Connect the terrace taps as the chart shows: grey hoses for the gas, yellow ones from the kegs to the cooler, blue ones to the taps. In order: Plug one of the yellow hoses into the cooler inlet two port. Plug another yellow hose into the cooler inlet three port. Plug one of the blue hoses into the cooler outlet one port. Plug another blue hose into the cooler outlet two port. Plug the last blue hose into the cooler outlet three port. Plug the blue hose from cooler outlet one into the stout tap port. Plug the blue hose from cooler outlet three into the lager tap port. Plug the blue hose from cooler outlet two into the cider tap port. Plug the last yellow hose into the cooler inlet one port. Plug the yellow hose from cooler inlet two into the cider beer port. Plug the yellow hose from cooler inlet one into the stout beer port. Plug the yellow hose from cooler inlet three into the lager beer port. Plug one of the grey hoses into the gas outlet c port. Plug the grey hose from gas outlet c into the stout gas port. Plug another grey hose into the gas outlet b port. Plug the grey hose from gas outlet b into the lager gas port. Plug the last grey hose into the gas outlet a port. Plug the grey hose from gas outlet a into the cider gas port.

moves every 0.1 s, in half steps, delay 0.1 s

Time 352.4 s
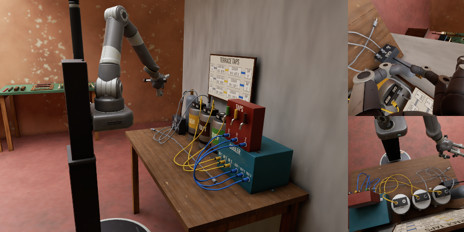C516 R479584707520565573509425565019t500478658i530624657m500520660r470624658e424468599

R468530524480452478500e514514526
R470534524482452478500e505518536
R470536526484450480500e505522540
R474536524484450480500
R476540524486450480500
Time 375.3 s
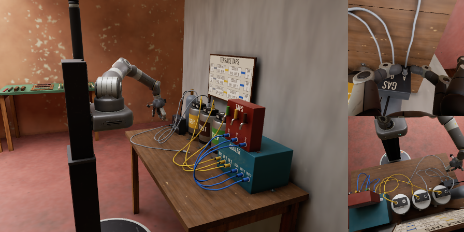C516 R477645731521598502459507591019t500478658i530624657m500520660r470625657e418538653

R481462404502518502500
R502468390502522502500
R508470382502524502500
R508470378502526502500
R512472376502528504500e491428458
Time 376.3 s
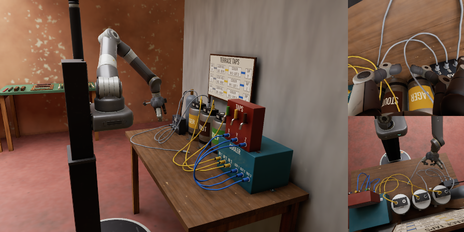C516 R481631669517598503501497600019t500478658i530624657m500520660r470625657e405496633

R563516393504526500500
R563526399506524502500
R559542409506520500500
R549560427504516500500
R529580454502510500500e586538519
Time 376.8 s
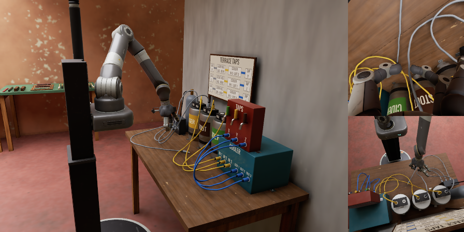C516 R497639642518598504523492597019t500478658i530624657m500520660r470625657e426490629

R512584480e572546523
R502564494500502500500
R500538498
R500516500
hold
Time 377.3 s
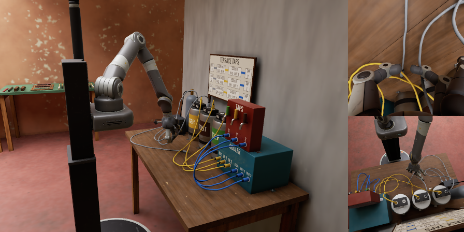C516 R500656637517598504527491596019t500478658i530624657m500520660r470625657e443499634

R500500502
hold
hold
R498512500
R498526500
R500544500502500498500
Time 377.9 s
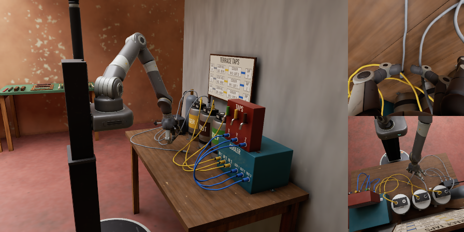C516 R499658638517598504527491596019t500478658i530624657m500520660r470625657e444500634

R502556500
R500552500502498500500
R500542502502498500500
R500532500
R500524498m500499500
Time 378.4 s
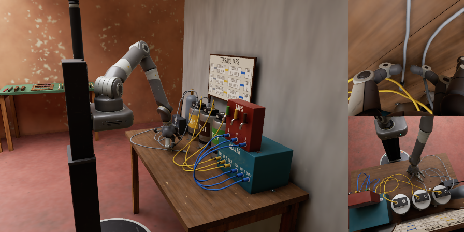C516 R500671638518598505526490596019t500478658i530624657m500520660r470625657e448511640

R500512500
Re490508508
hold
Rt500500501
hold
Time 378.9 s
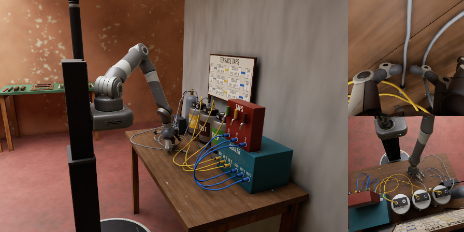C516 R500673638518598506526489596018t500478657i530624657m500519660r470625657e447515642

Rt500503501m500496501
Rt500504500m500495500
Rt500504500m500495500
Rt500504500m500495499
Rm500495500
R500502498t500503500m500495500
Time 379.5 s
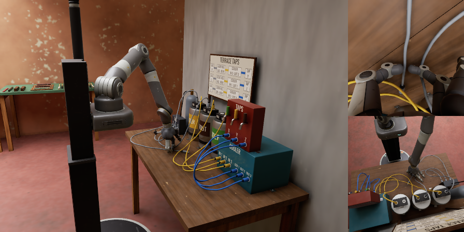C516 R500673638518598506526489596008t500483658i530624657m500514660r470625657e447515642

Rt500504500m500495500
Rm500495500
Rt500504500m500495500
Rt500504500m500499499
Rt500501499m500498498
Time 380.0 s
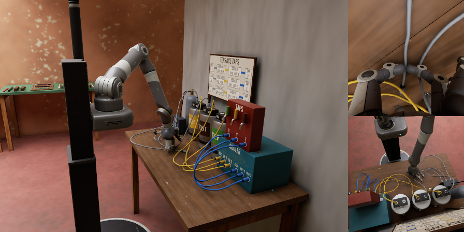C516 R500673638518598506526489596001t500486658i530624657m500510661r470625657e446515642

Rt500507495i500497503m500487492r500496503
Rt500513492i500494505m500477485r500493506
Rt500517489i500493506m500471479r500492506
Ri500492506r500492506
Ri500492506r500492506
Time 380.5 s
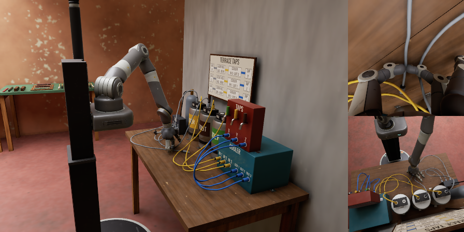C516 R500673638518598506526489596000t500487658i530619661m500510660r470619662e446515642

Ri500492506r500492505
Ri500492505r500492505
Ri500492505r500492505
Ri500492505r500492505
R498500500i500492505r500492505
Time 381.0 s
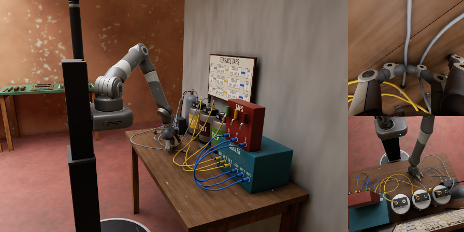C516 R500673638518598506526489596000t500487658i530607670m500509660r470605671e446515642

R488490500t500517488i500492505r500491504
R474480502
R448480503r500496502
R426488503t500516489i500498501m500473481r500498501
R418496503t500513492i500497501m500478486r500496502
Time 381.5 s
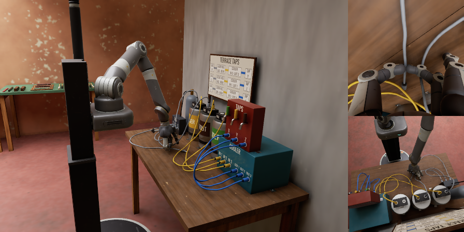C516 R494670638518598506526489596000t500487658i530599675m500509660r470595676e442511642

R424504503t500510494i500496502m500483490r500495502e424506513
R446516503t500509494i500497501r500498501e442518515
R468522504m500484490
R486518502t500511493m500482488r500502499
Rt500512492i500496501m500479486r500502499
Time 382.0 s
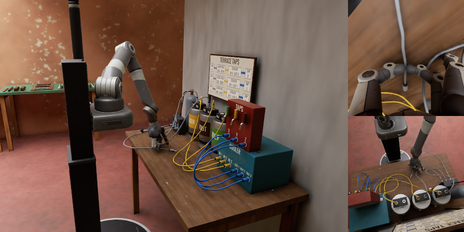C516 R477671639518598507527489596000t500486658i530598675m500510661r470592678e425513645

Rt500514491m500477484r500502499
R496508502t500516490m500474482
Rt500517488m500472479
Rt500518487m500471478
Rr500501500
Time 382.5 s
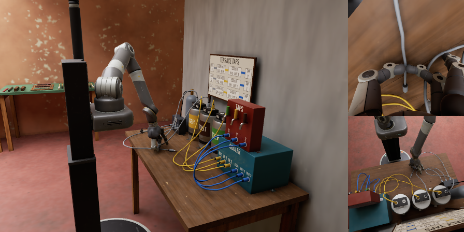C516 R477672640518598508527487595000t500487658i530598674m500509661r470593677e424514646

hold
Rt500518488i500497502m500472479
Rt500512491i500504499m500480485r500508496
Rt500501496i500516491m500497494r500517491
Rt500493499i500521486m500509499r500521487
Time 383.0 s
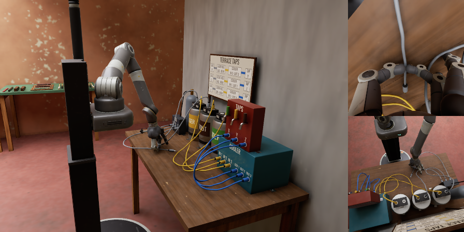C516 R476672639518598508527487595000t500486658i530602673m500509661r470599675e424514646

Rt500491500i500520486m500511499r500518488
Rt500491501i500512491m500511501r500514489
Rt500496501i500505495m500505501r500509492
Ri500501499m500501501
Ri500503498m500499500
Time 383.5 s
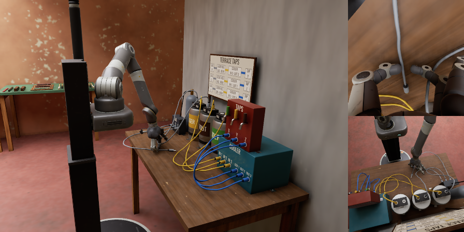C516 R476673640518598506526490596020t500478658i530622659m500521660r470623658e425514646

Ri500503497
hold
hold
R500498500
R500484500
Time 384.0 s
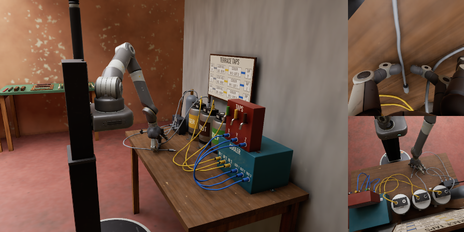C516 R476673640518598506526490596019t500478658i530624657m500520660r470624657e425514646

R504466498
R516446492500502500500
R532438486
R556454481500504500500e563448457
R570474475500506500500e570474467
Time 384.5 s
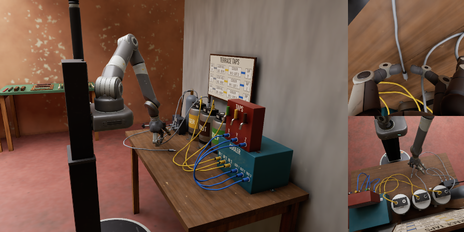C516 R481660638518598506527489596019t500478658i530625657m500520660r470625656e431502638

R558488481500506502500e562486475
R540494487e542492483
R520496492e520496492
R508498498e506498498
R502500500
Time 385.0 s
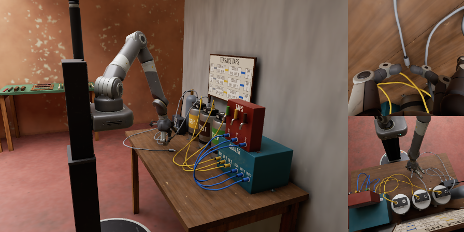C516 R493658634518598505530489595019t500478658i530625657m500520660r470625656e445498632

hold
hold
hold
hold
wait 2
R500508500500494500500
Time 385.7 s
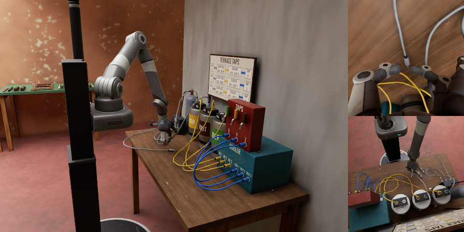C516 R493658634518598505530489595019t500478658i530625657m500520660r470625656e445498632

R500518502498488500500
R502532504496478500500
R502544504496472502500
R502546504498474502500
R502540504498480500500
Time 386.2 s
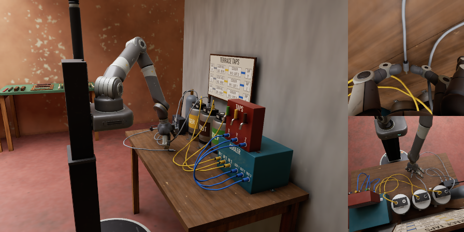C516 R493667635516599506511492599019t500478658i530625657m500520660r470625656e443509640

R500534502498488500500
R500528500
R500516500
hold
hold
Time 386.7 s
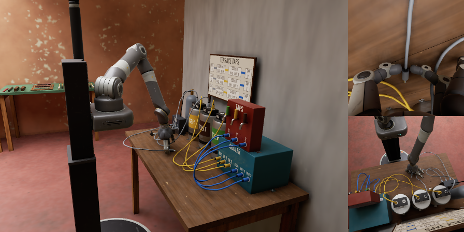C516 R493673635515599506506493600019t500478657i530625657m500520660r470625656e443515643

hold
R496502500t500504500m500495500
R494502500
Rm500495500
Rt500503501m500495500
Rt500503501m500495500
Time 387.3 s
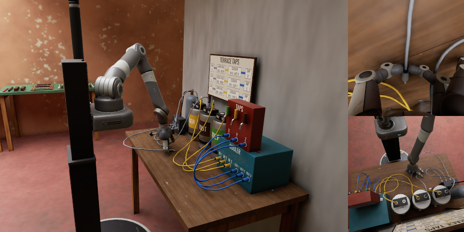C516 R493673635515599506506493600010t500482657i530625657m500515660r470625656e442515643

Rt500503501m500495500
Rt500504500m500495500
R498500502t500504500m500495500
R498488502t500501500m500497500e490492498
R500474500t500507496i500497503m500488493r500498502e492476490
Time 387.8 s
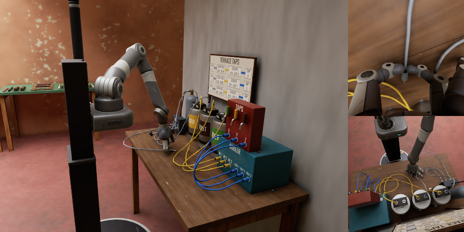C516 R492673635515599506506493600003t500484659i530625657m500511662r470625656e442515643

R500452498t500514491i500493506m500478485r500496504
R500438500t500515490i500493506m500477483r500493506
R500446500t500511494i500492506m500483489r500492506
R502462500500500500500t500512493i500492506m500481488r500492506
R500482498i500492506m500482489r500492506
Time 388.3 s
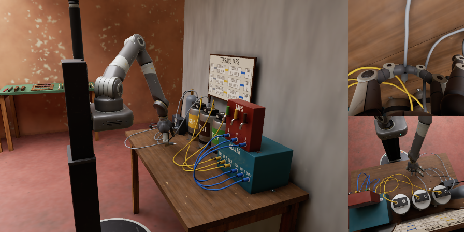C516 R492660635516599506506493600000t500486657i530616664m500507659r470617663e442502636

R500494498t500508496i500492505m500487493r500492505
R500500500i500492505r500492505
Ri500492505r500492505
Ri500492505r500492505
Rr500492504
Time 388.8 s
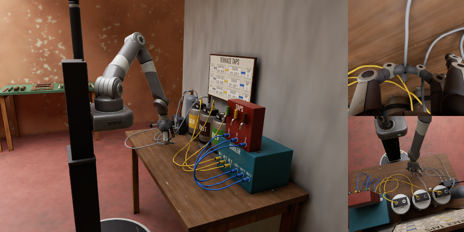C516 R493658635515599506506493600000t500486658i530602673m500507660r470603672e442499634

R500492498502502500500r500492504
R502480496504506502500i500499500r500494503
R506460492508510504500e508462468
R508436486514516506500i500499500e511444446
R512414482520524510500i500497501e513424422
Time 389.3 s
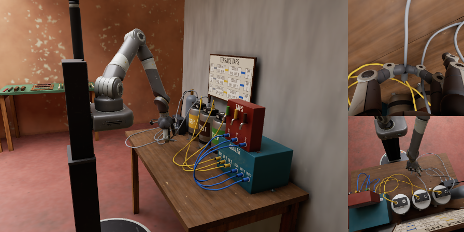C516 R493652634514599510512489599000t500486658i530599675m500507660r470595676e443495630

R520396476524530512500t500509495m500485491e509414400
R528386472528534512500t500511494i500497501m500483489e504416390
R538384471532538512500t500513493m500480487e498426388
R550388471534540512500t500514491m500478484
R562394469536542512500t500516490m500475482
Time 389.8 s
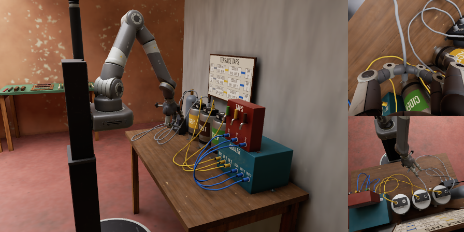C516 R501622628511594532543467584000t500487658i530595676m500507660r470595676e444473603

R568398469538542511500t500517489m500473480
R570402469538542509500t500517489
R572406471538542509500
R574412477538542509500
R574420481538542509500
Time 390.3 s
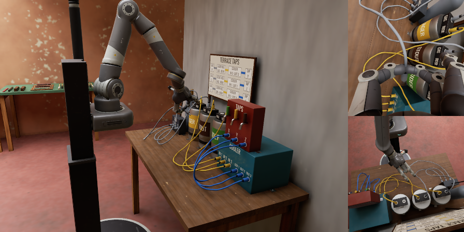C516 R520594620521580557574449544000t500488657i530594676m500506659r470595676e443463580

R576428487538542507500
R576438493540540507500
R576448497540540507500
R576456501538542505500
R570464505538542503500e520510518
